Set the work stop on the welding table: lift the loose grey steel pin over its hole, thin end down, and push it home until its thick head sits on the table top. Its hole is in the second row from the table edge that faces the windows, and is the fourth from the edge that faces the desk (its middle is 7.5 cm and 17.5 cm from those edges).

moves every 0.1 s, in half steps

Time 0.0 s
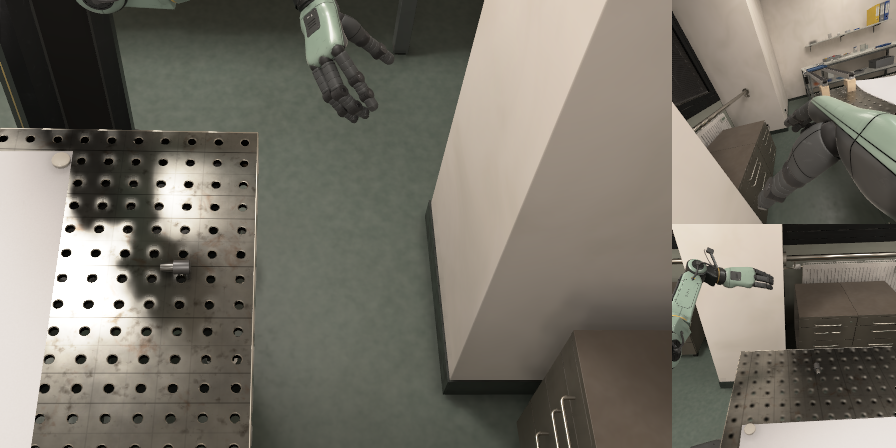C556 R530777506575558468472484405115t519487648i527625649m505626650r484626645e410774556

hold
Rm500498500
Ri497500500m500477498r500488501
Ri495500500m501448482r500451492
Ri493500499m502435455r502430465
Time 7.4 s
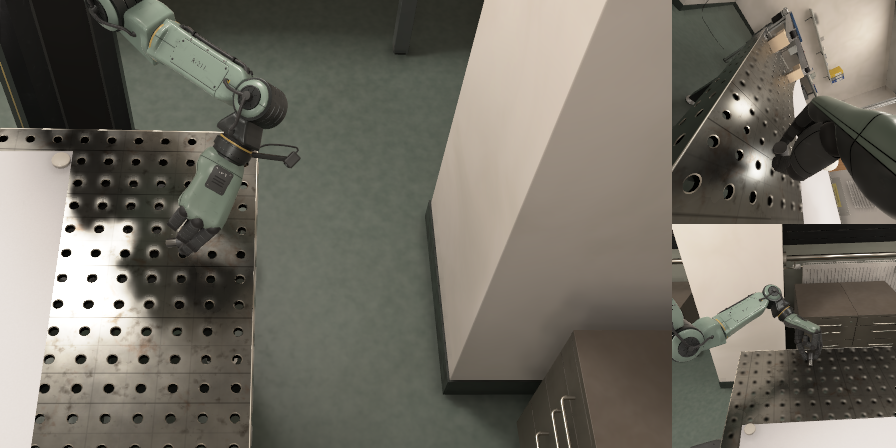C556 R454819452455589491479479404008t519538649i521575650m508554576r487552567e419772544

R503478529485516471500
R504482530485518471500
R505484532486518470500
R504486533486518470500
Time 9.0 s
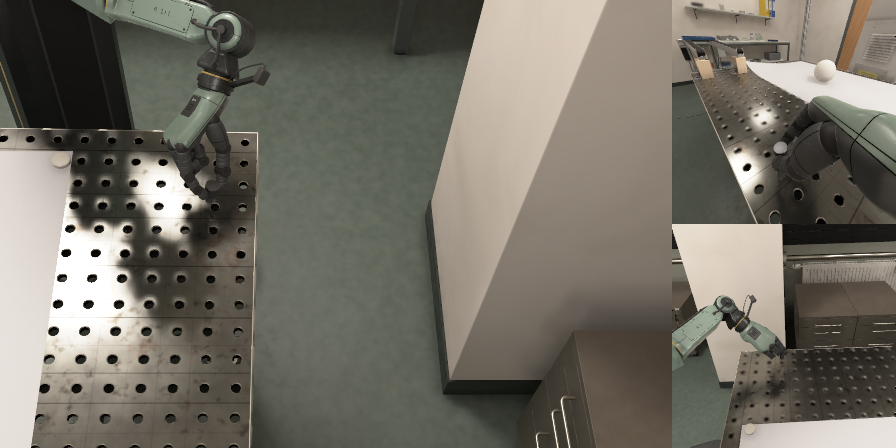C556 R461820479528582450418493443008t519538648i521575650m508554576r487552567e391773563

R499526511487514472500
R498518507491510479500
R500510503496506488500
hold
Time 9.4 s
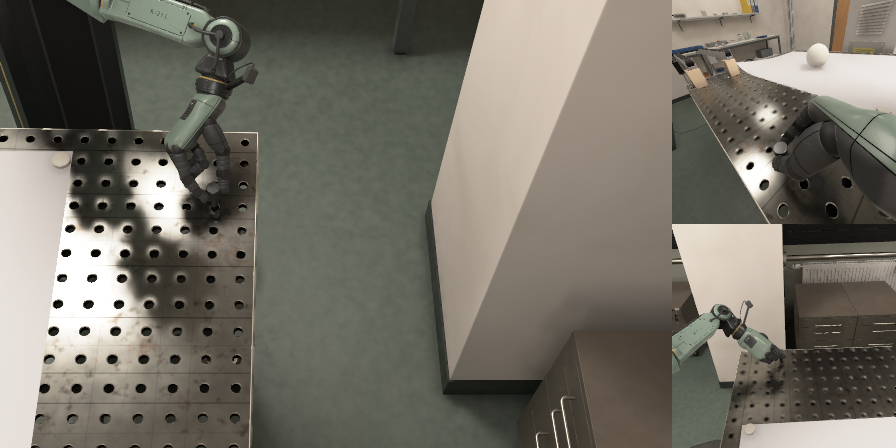C556 R461823480535574443414501449008t519538648i521575650m508554576r487552567e388772564

hold
R500498500500500500500
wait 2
R500504500
R500506500
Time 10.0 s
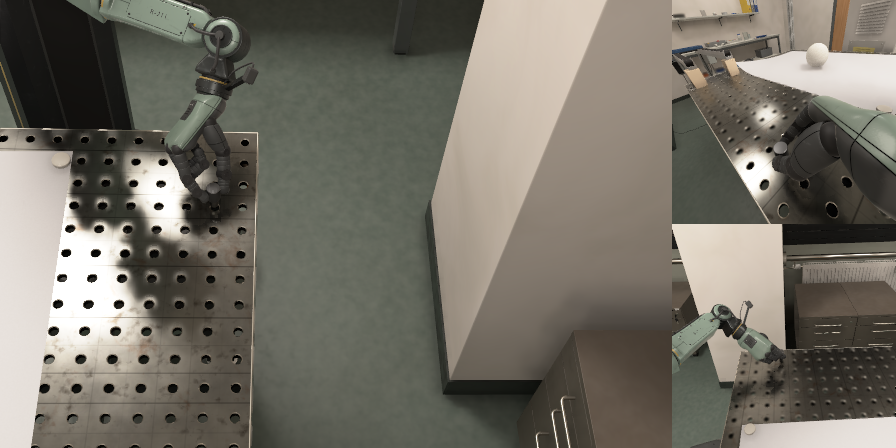C556 R461824480535574443414501449008t519538648i521575650m508554576r487552567e388772564

hold
R500502500
Rt504526491i504476491
R500502500
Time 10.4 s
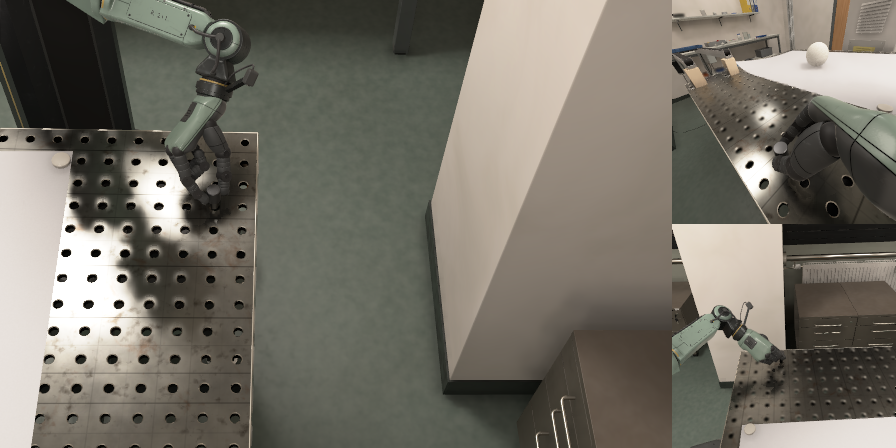C556 R461824480535574443414501449008t519538648i521575650m508554576r487552567e388772564

R500504500
R500506500
R500506500
R498504501
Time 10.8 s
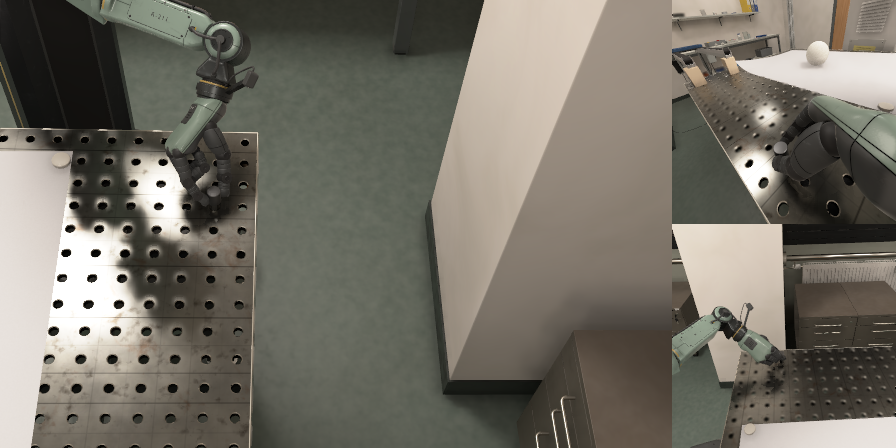C556 R461825480535574443414501449008t519538648i521575650m508554576r487552567e388772564

R498504501
R500504500
R500504500
R500504500
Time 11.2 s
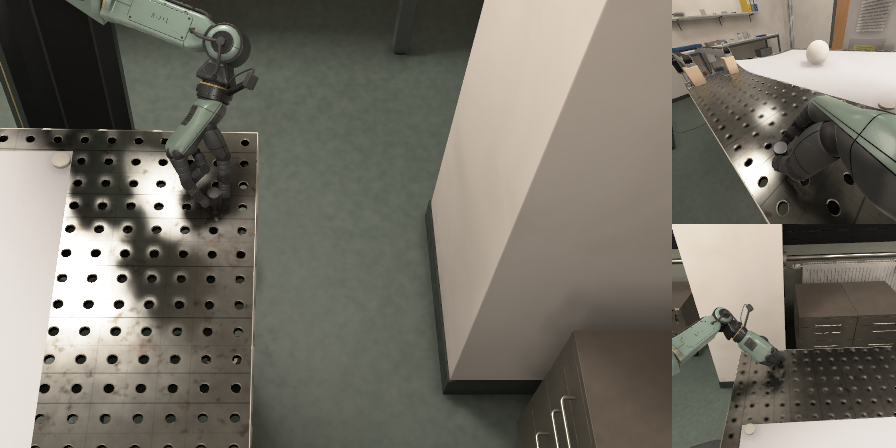C556 R461827480535574443414501449008t519538649i521575650m508554576r487552567e388772564

R500506500
hold
R498504501
R500504500
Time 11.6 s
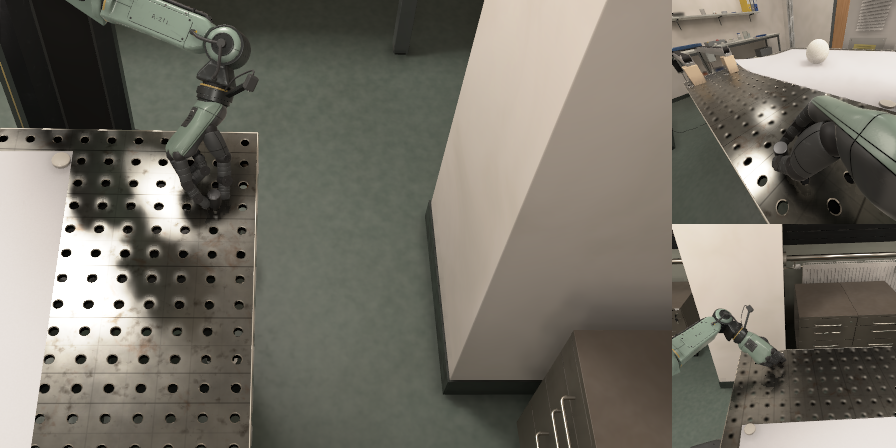C556 R461828480535574443414501449008t519538649i521575650m508554576r487552567e388772564

R500506500
R500504500
R500504500
R500504500
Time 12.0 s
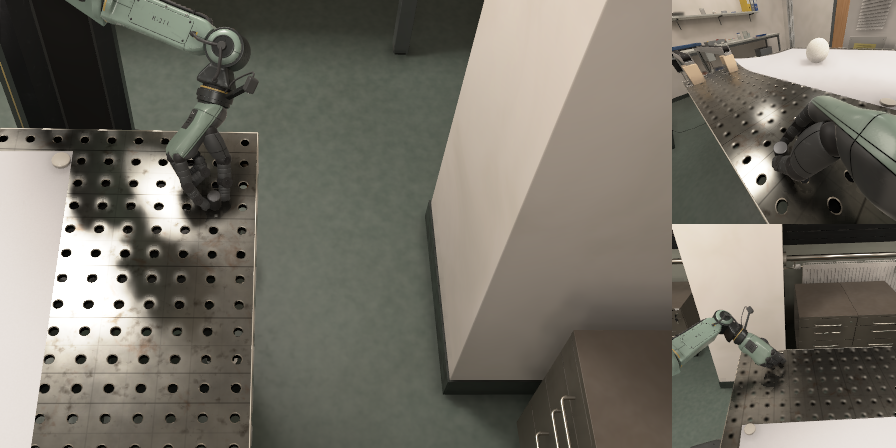C556 R461829480535574443414501449008t519538649i521575650m508554576r487552567e389772563

R500504500
R500504500
R498504501
R498504501
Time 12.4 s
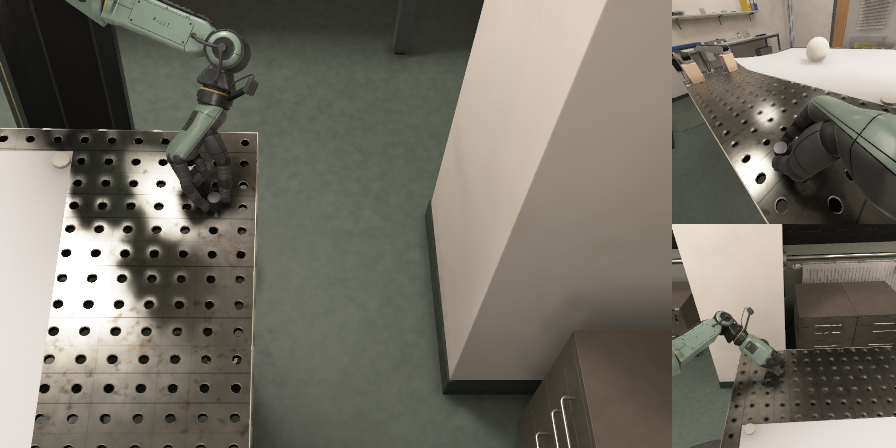C556 R461830480535574443414501449008t519538649i521575650m508554576r487552567e389772563

R500506500
hold
R501504502
R500506500
R500508500
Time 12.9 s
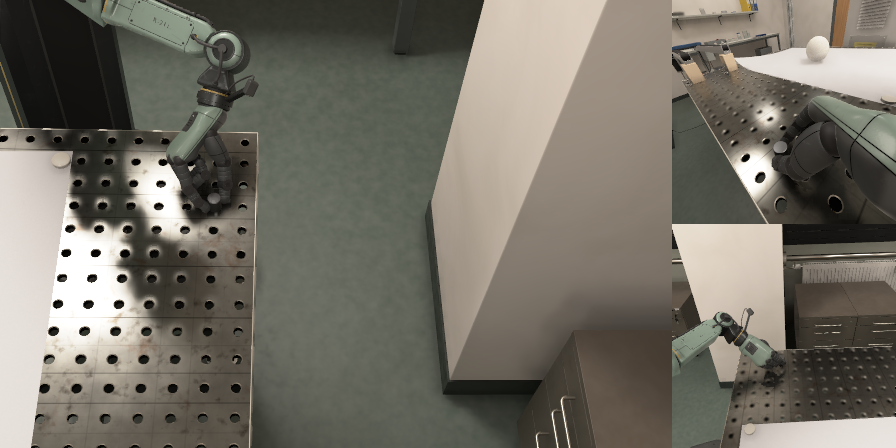C556 R461831480535574443414501449008t520538648i521575650m508554576r487552567e389772563

hold
R500500500
hold
hold
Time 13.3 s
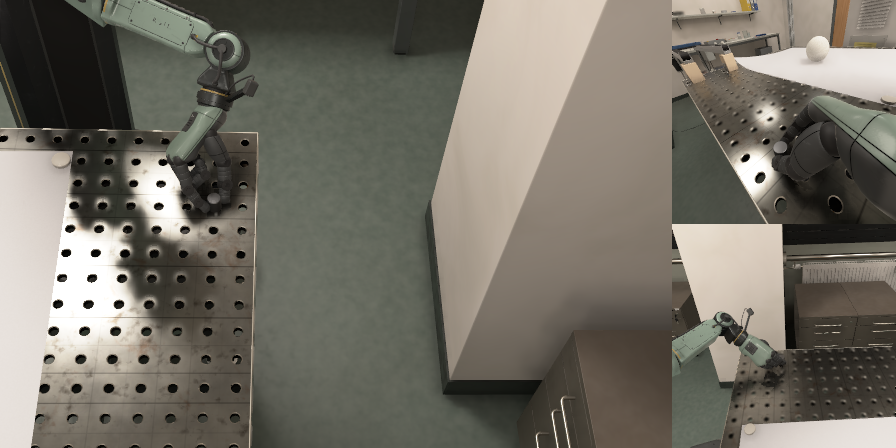C556 R461831480535574443414501449008t520538648i521575650m508554576r487552567e389772563

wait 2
Rt503525491i504477492
Rt502512497i502489497
Rt500499500i500500501
R498500501i500501500
R500496503t500499500
R503478503i500500499
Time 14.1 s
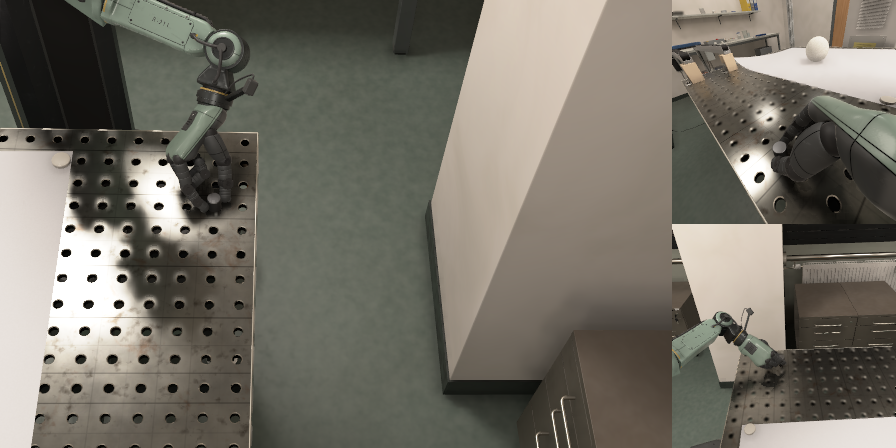C556 R461830480535575443414501449011t520536649i521577650m508554576r487552567e389772563

R507456505t500499500i500501500
R518432509t500494500i499504500m500500501r500499501
R527416514t500491500i499508499m500499506r500498506
R533422515t500489500i499511500m500499505r500497508
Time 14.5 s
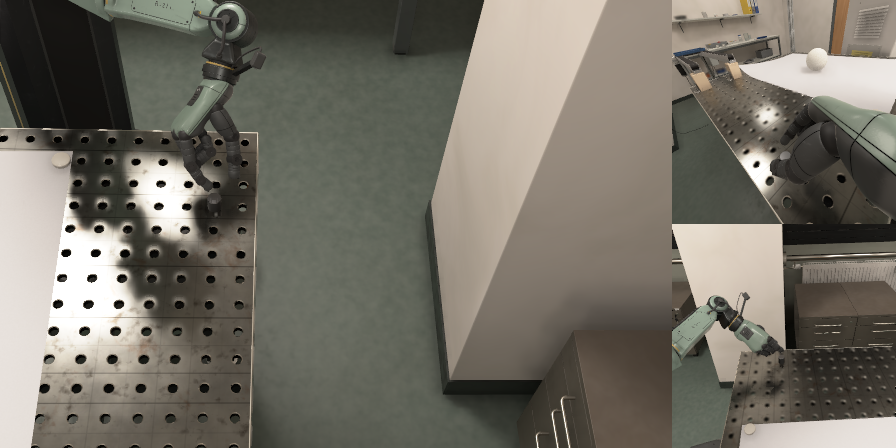C556 R465814483535575443414501449020t520529649i520583650m508553579r487550571e389772562

R533438515t499489500i499512500m500498509r500497508
R524458511t500489500i500511500m500500507r500499506
R513474507i500506500m500500507r500500504
R505488503t500496500i500503500r500500503
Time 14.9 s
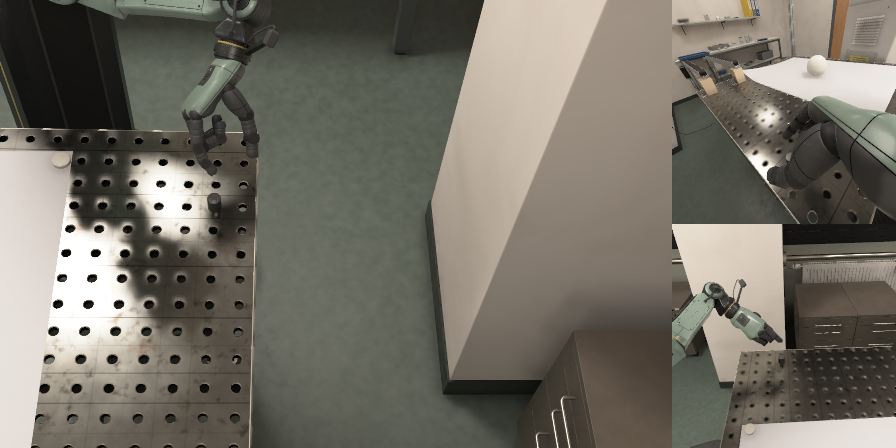C556 R470806485535574443414501449037t520517649i520595650m508552588r487549578e393773560

hold
Rm500500501
hold
hold
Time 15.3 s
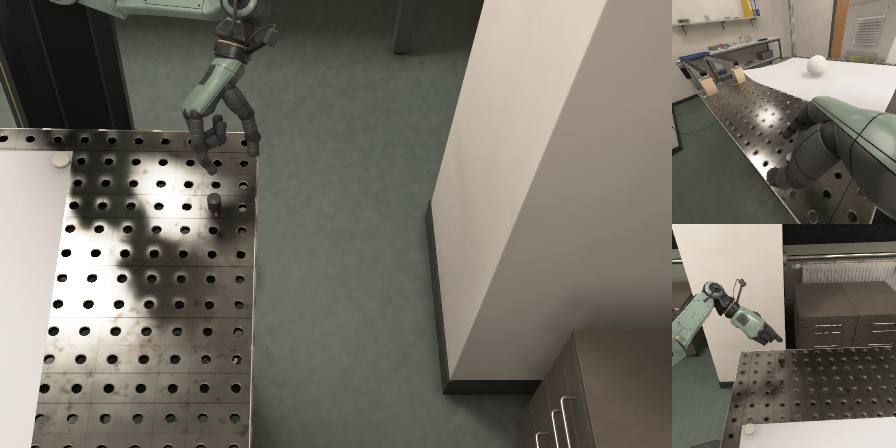C556 R470806485535574443414501449038t519517649i520596650m508552589r487548580e393773560

hold
hold
hold
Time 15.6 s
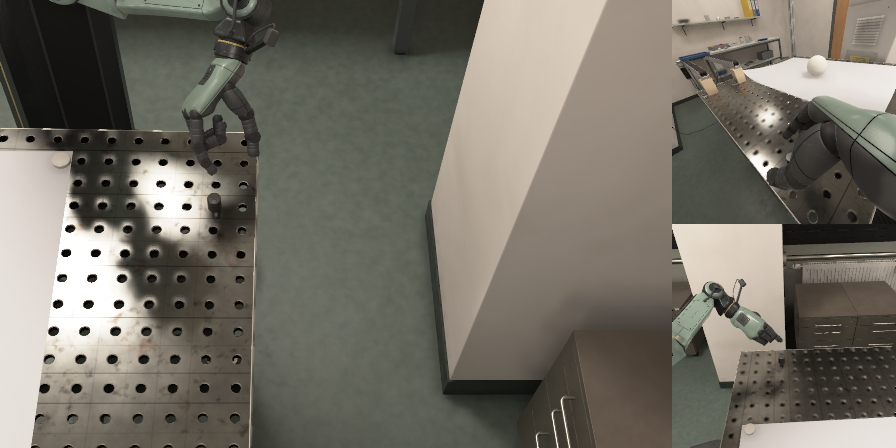C556 R470806485535574443414501449038t519517649i520596650m508552589r487548580e393773560

hold
hold
hold
hold
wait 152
done
